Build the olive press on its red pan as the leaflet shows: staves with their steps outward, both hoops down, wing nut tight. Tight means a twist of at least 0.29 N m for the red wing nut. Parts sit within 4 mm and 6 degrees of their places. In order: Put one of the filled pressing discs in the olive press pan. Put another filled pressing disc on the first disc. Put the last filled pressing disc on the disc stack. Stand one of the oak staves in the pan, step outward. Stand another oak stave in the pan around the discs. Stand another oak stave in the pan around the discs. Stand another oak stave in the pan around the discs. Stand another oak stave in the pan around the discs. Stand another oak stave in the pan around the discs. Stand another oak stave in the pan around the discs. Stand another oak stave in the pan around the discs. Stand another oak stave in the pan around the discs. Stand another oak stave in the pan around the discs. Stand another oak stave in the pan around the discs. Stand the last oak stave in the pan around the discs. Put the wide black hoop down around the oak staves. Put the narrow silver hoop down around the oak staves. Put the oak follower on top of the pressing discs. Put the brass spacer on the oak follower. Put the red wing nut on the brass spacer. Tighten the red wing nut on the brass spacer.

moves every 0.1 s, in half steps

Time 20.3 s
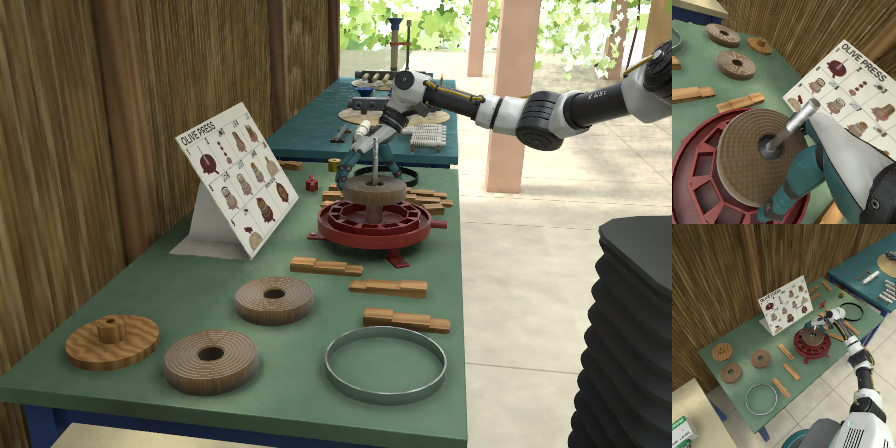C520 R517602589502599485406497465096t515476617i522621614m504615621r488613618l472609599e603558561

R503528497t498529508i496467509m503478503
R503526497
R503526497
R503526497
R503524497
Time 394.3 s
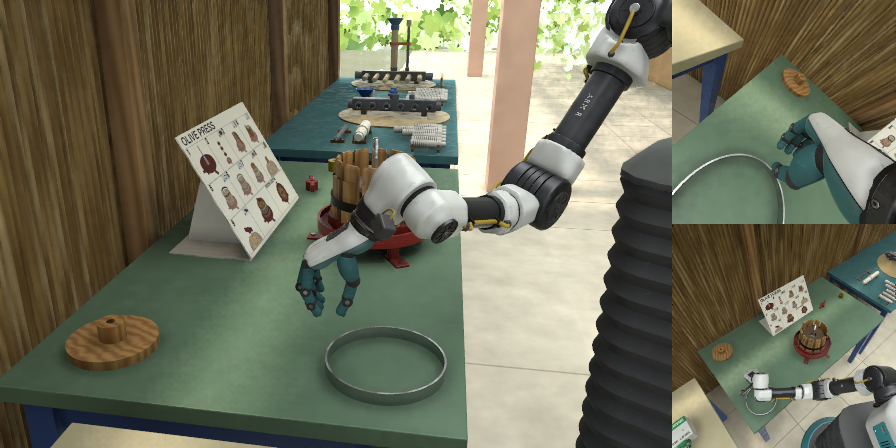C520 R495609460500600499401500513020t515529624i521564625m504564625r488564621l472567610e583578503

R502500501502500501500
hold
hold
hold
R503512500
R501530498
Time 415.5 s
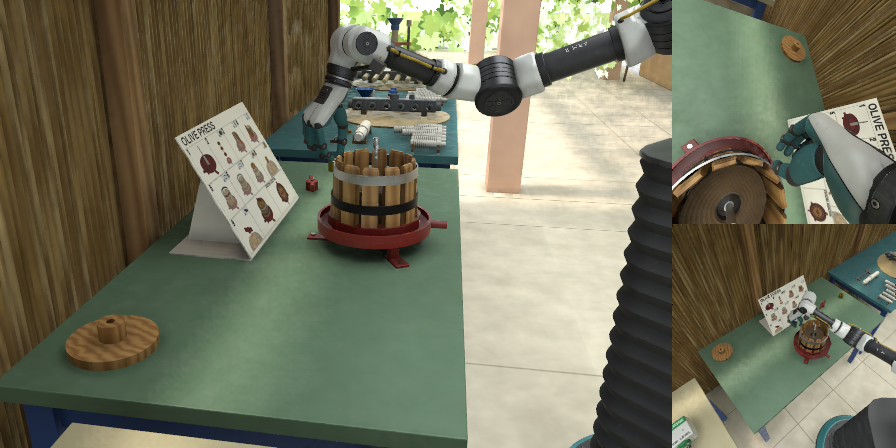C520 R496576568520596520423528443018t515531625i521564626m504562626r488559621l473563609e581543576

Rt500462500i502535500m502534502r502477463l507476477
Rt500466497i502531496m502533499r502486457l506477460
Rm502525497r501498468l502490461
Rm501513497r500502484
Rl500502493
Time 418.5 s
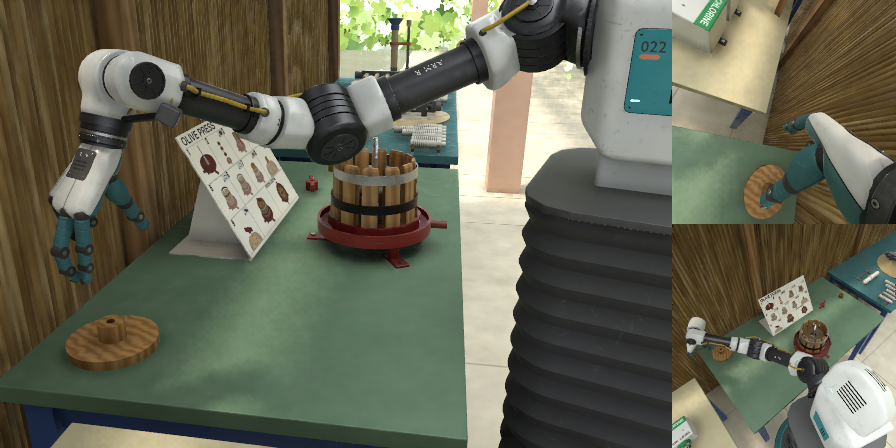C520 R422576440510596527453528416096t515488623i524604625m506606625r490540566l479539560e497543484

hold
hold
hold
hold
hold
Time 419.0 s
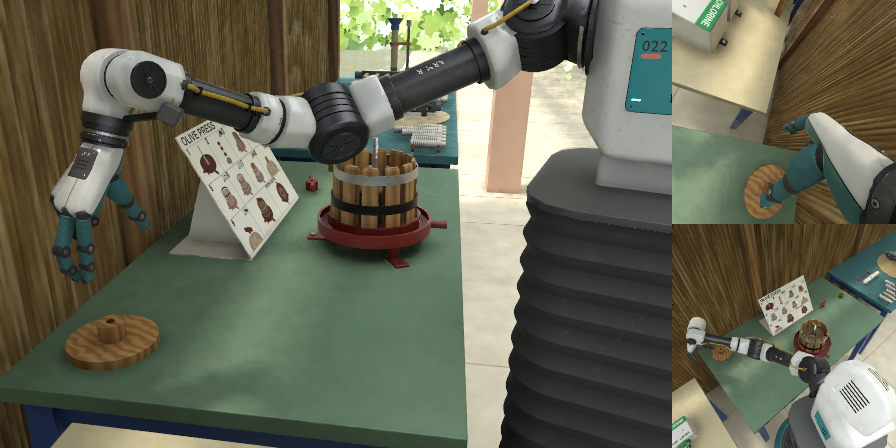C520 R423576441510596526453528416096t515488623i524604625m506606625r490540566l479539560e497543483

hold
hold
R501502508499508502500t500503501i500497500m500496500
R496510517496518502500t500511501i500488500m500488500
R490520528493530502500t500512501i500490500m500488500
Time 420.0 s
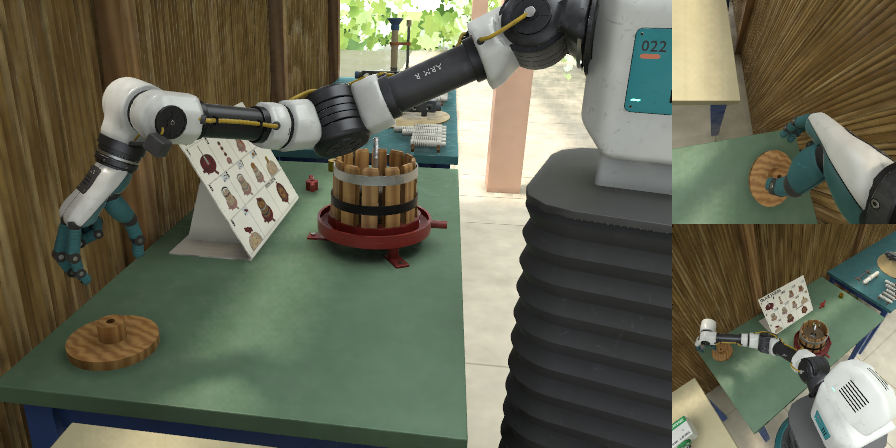C520 R417587452513598512420518443062t515509625i524586626m506587625r490540565l479539559e499545500

R481536544491550511500t501521497i499488499m500488498r500500498l500500498
R481538544493550512500t500494500i500501500m500501501r500500501l500500501
R480538546495552512500
R481540544495554512500
R484538541495550512500m500501500
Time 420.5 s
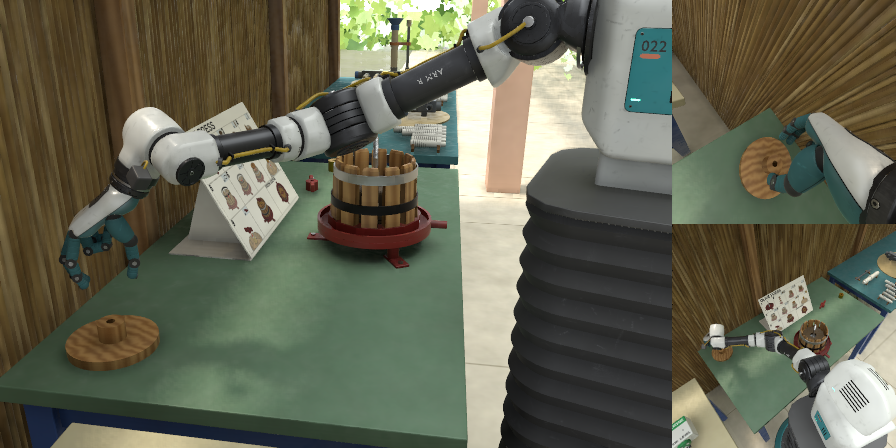C520 R411598462507600502402507484056t515512624i523583626m506583626r490540566l478539559e502548508

R486534538498544512500
R490526528499534510500
R493516520501524506500
R497506510500514503500
R501500506500508503500
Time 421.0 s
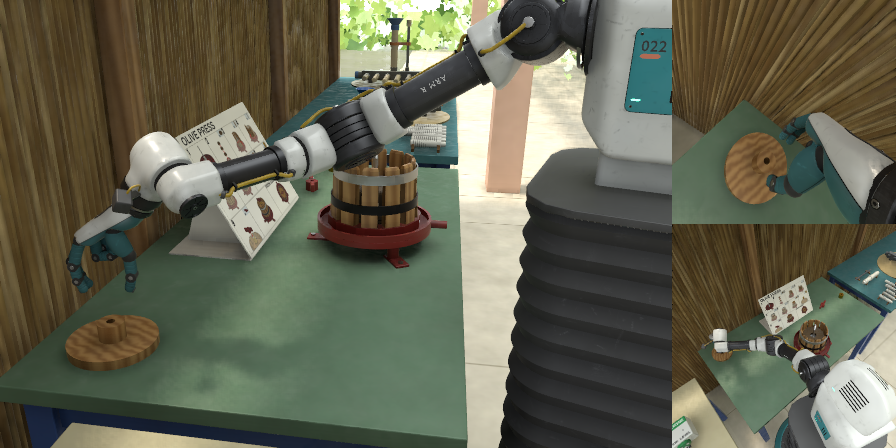C520 R407604469501600500401501511057t515510624i523583626m506583625r490540566l478539560e504553505

hold
hold
R503496500
hold
hold
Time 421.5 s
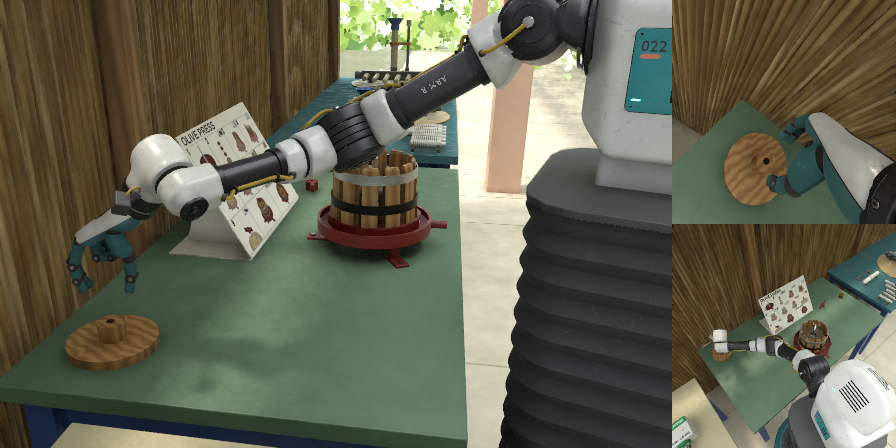C520 R407604469500600500401500513057t515510624i523583626m506583625r490540566l478539560e505554505

hold
R502512501
R499530504
R498546506
R499550504
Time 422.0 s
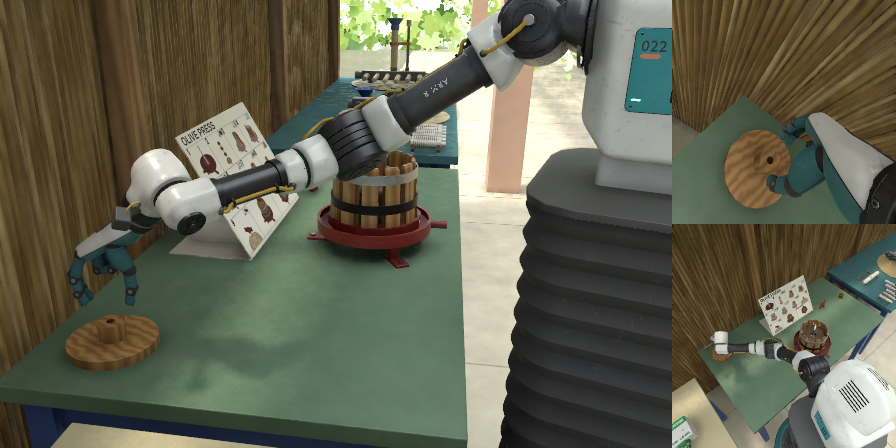C520 R406612470500600500401500513057t515510624i523583626m506583625r490540566l478539560e505556502

R500548503500500500500
R502538501
R502532501
R503528503
R504524501
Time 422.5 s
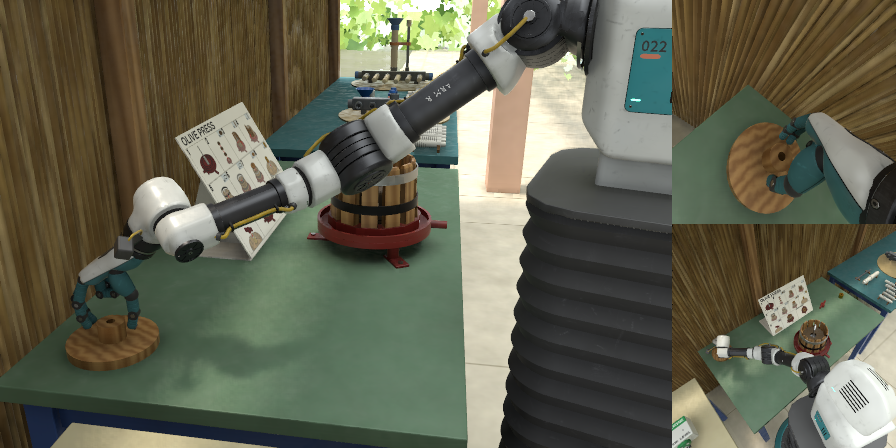C520 R406622471500600500401500512058t515510624i523583626m506583625r490540566l478539560e507559494

R504518501
R504510501
hold
hold
Rt500506500i500495500m500495500
hold
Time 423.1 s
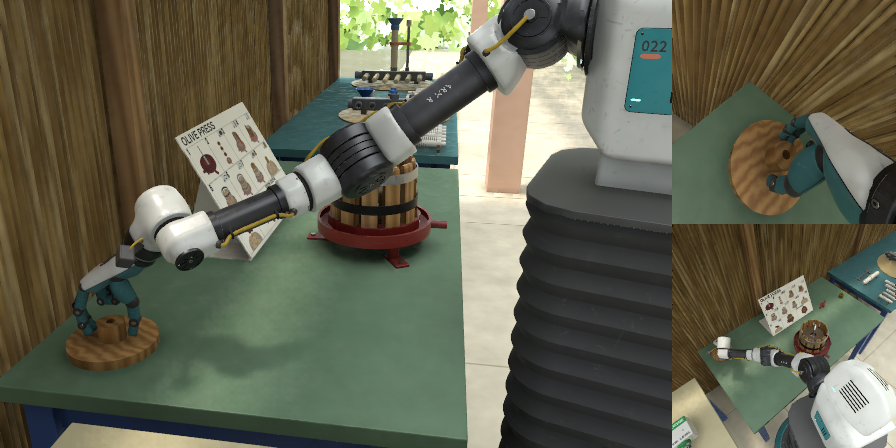C520 R406625471500600500401500513056t515511624i523582626m506582625r490540566l478539560e507560491

Ri500495500m500495500
Rt500504500i500495500m500495500
Rt500504500i500495500m500495500
Ri500494500m500495500
Rt500504500i500494500m500495500
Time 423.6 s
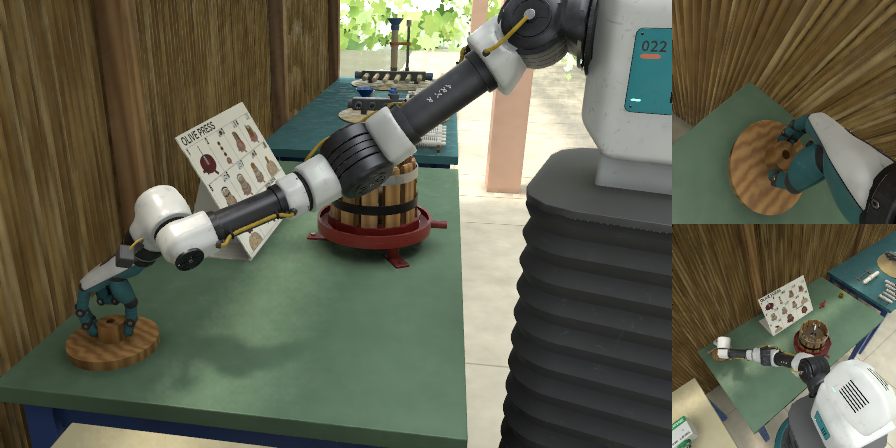C520 R406625471500600500401500513040t516519624i523574626m506574625r490540566l478539560e507560492

Rt499504500i500499500m500495500
Rt499500500i500498500m500499500
Rt500511498i499493498m500495498r500500499l501500499
Rt502521495i499488497m500490496r500500497l501500497
Rt503529492i498485496m499487495
Rr500500497l501500497
Rt503529491i498485496m499486495r500500497l501500498
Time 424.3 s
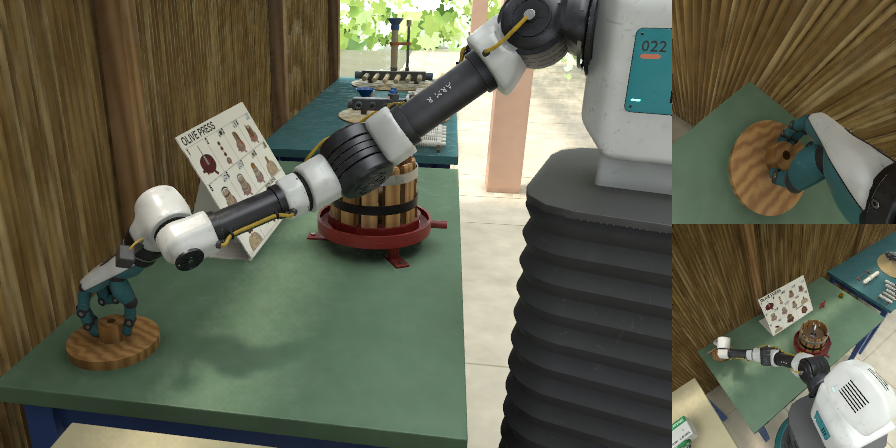C520 R406625471500600500401500513034t515521624i524570625m506571625r490540563l479539557e507560491

Rl500500498
Rr500500497l500500498
hold
Rt502527492i498485496r500501497l500501498
R503488500
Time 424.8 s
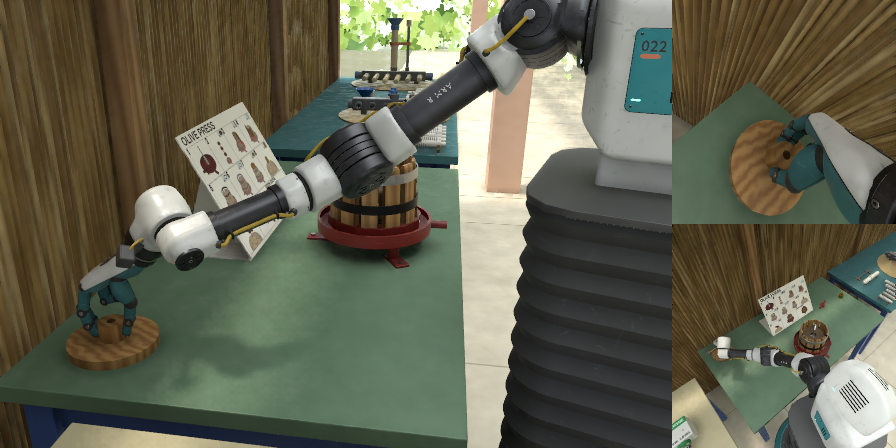C520 R406625471500600500401500512034t515522624i524570625m505571625r490540558l479540553e507560492

R503474500
R503452500r500501498l500501498
R504432501
R498406496
R490384487r499502499
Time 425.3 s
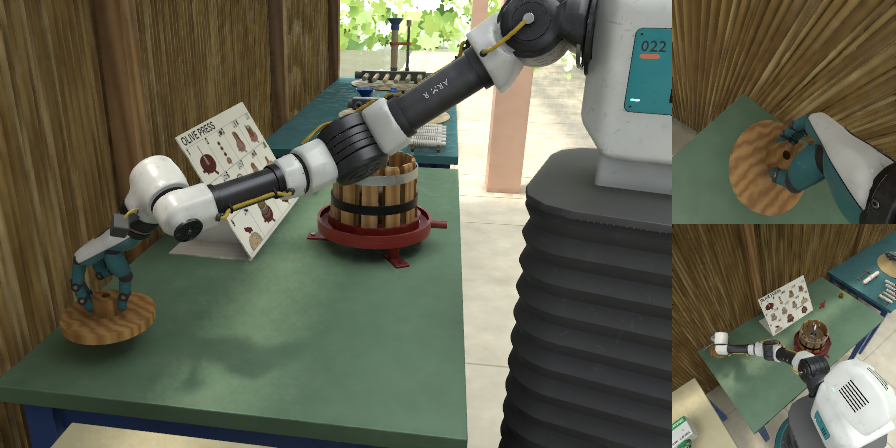C520 R405610470500600500401500513033t515522624i524570625m505571625r490542556l478541551e506557499

R485366480
R485362477
R485358480502498501500
R492360485
R497358495
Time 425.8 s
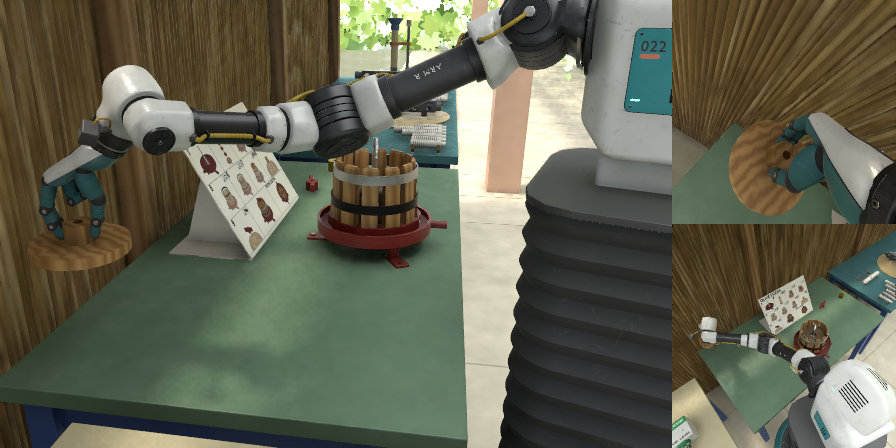C520 R401576465499600501401499512033t515522624i524570625m505571625r490543556l478541551e499545498

R504360501
R509360511
R517360517498500499500
R522368521
R523390522
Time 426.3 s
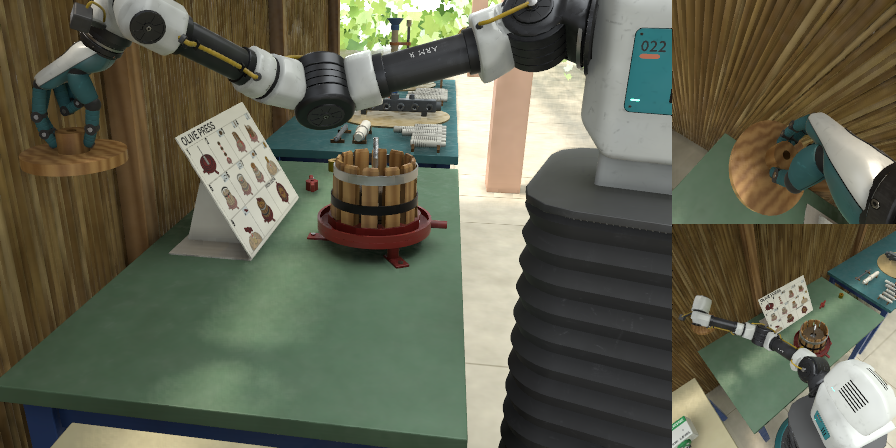C520 R404543468500600500401500512033t515522624i524570625m505571625r490543556l478541551e494533497

R520418520
R516442516
R511468509
R506484502
R504494501
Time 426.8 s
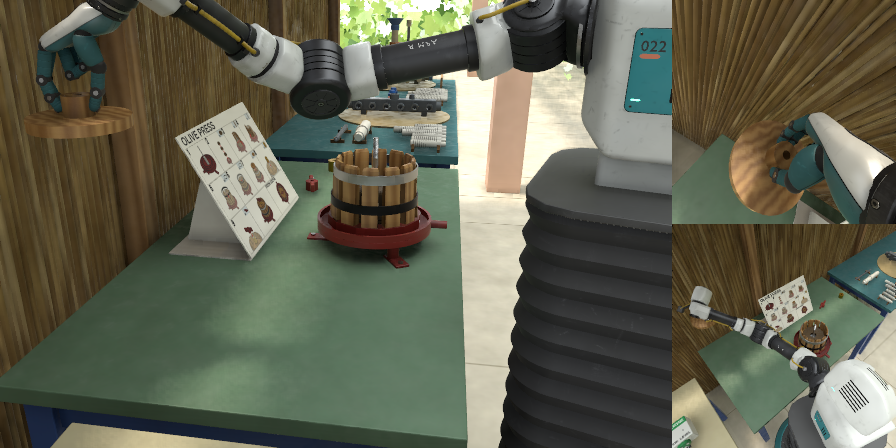C520 R406533471500600500401500512033t515522624i524570625m505571625r490543556l478541551e492528497

hold
hold
hold
B498499500
B495499499
B491498499
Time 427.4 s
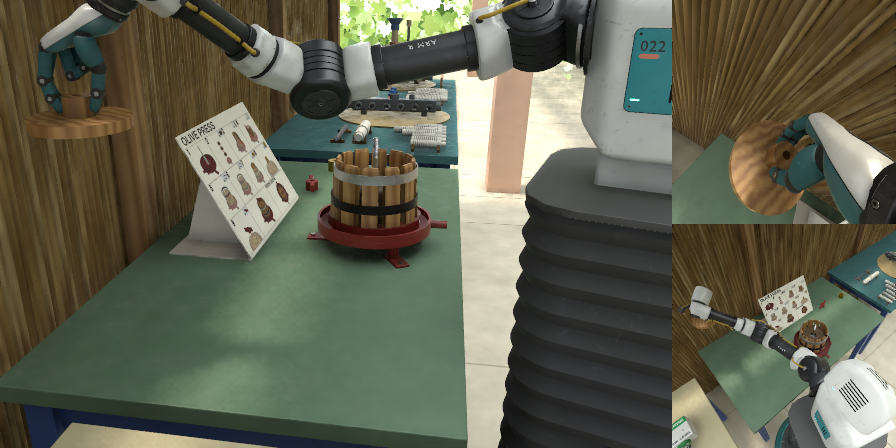C520 R406533472500600500401500512033t515522624i524570625m505571625r490543556l478541551e493528498

B487496498
B482495497
B479494497
Rt501528491i498485496m501486495 B475493497
B472492496
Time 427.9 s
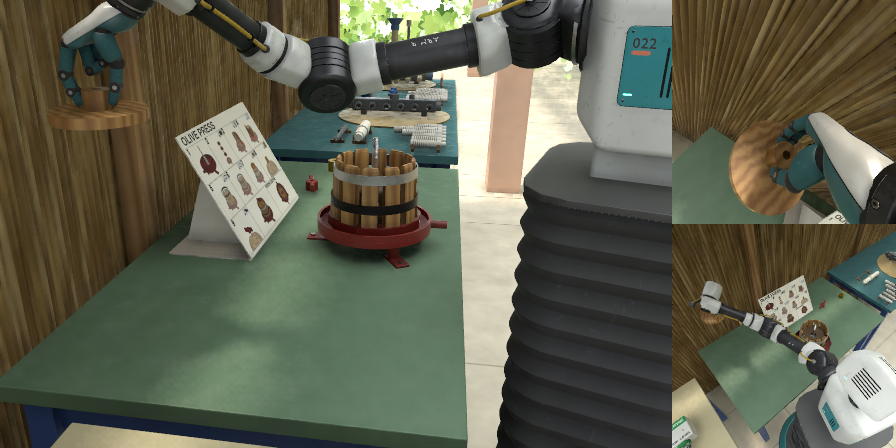C520 R408533486500600500401500513033t515522624i524570625m506571625r490543556l478541551e495528510

B469491495
B465490495
B462489494
B459489494
B456488494
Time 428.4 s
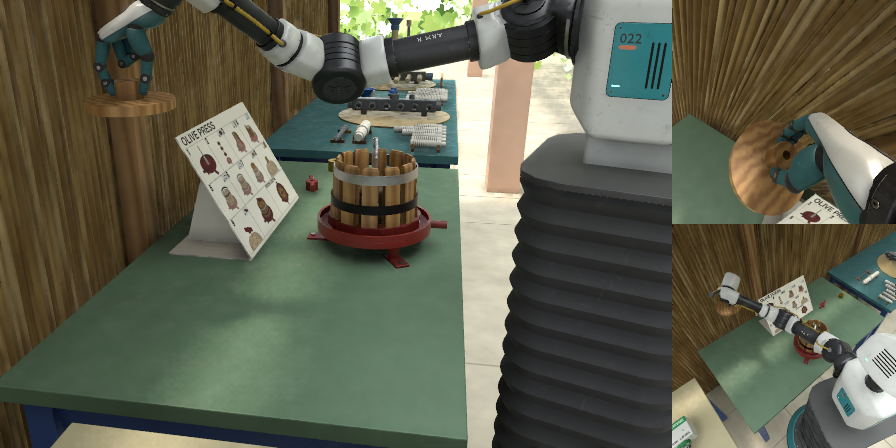C520 R413533511500600500401500515033t515522624i524570625m506571625r490543556l478541551e500528531

B454487493
B452487492
B449486493
B448485493
B445485492
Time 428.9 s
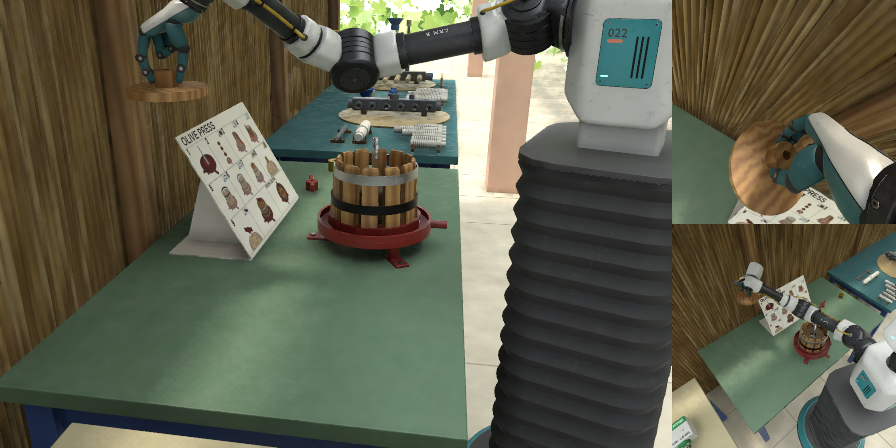C520 R420533544500600500402500518033t515522624i524570625m506571625r490543556l478541551e507528561

B444485491
B444484492
B442484492
B441484491
B441484491
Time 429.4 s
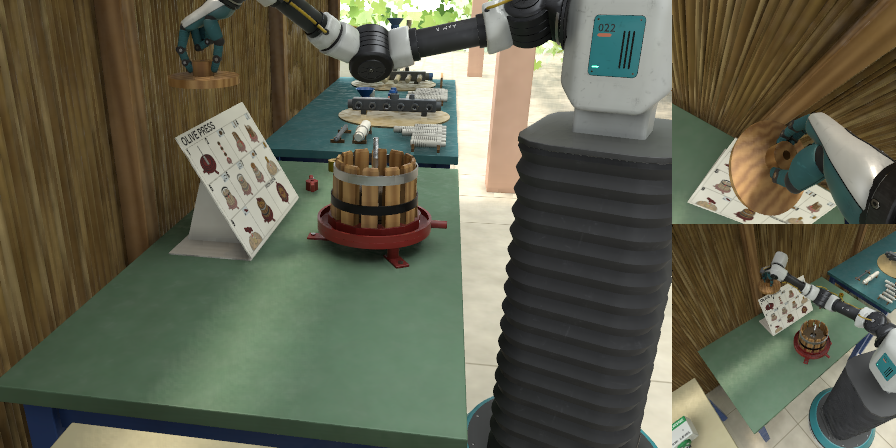C520 R429533582500600500402500521033t515522624i524570625m506571625r490543556l478541551e517528596

B440483491
Rt503528491i497485496 B440483491
B441484491
B442484492
B442484492
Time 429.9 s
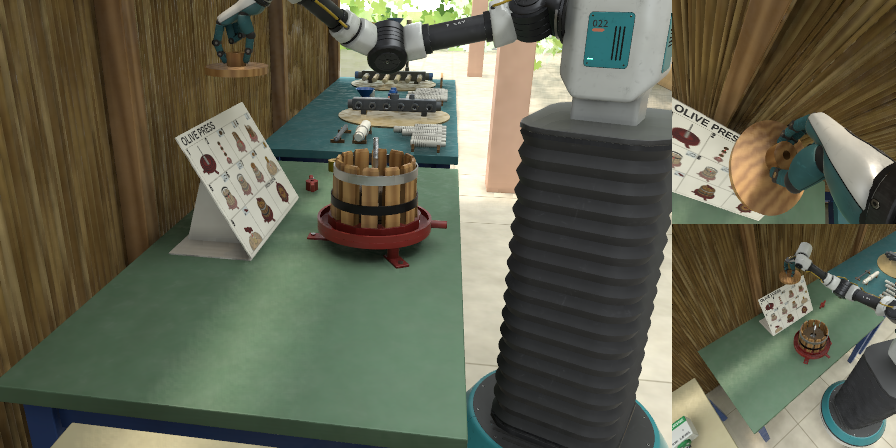C520 R441533620500600500403500524033t516522624i523570625m506571625r490543556l478541551e529528632

B444484492
B444485492
B447485492
B448486492
B450486492
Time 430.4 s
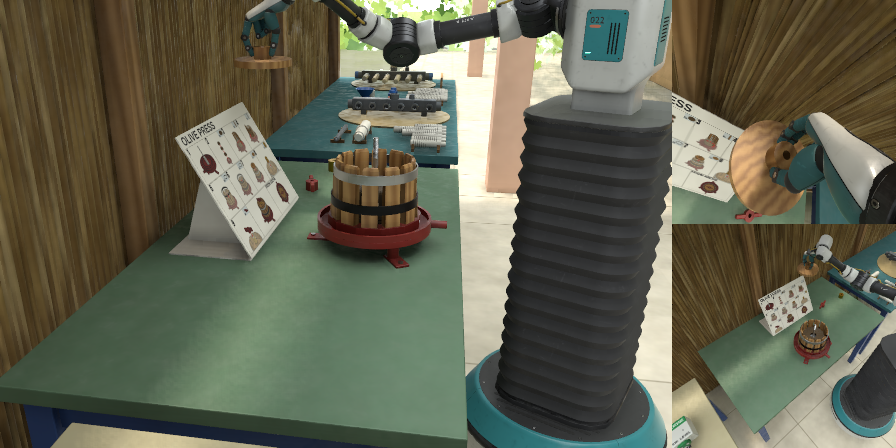C520 R452533655500600500404500527033t516522624i523570625m506571625r490543556l478541551e540528664

B453487493
B455487494
B458488494
B461489494
B464490495
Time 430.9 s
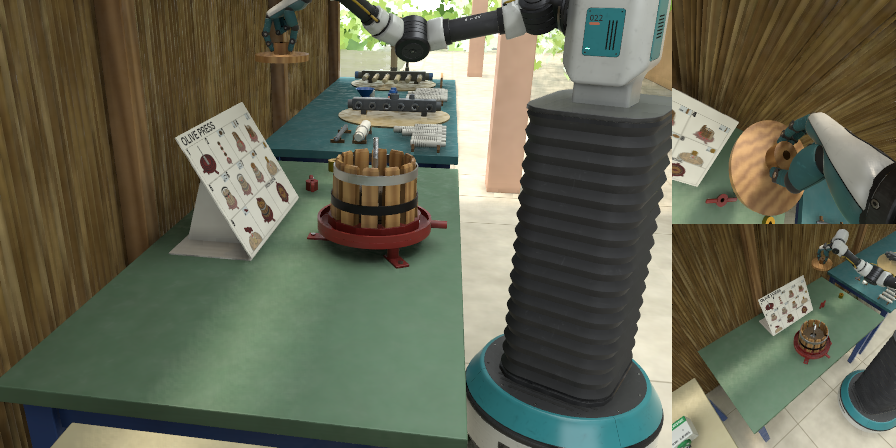C520 R461533683500600500404500529033t516522624i523570625m506571625r490543556l478541551e550528690

B466491495
B470492495
B474493496
B478494497
B481495497
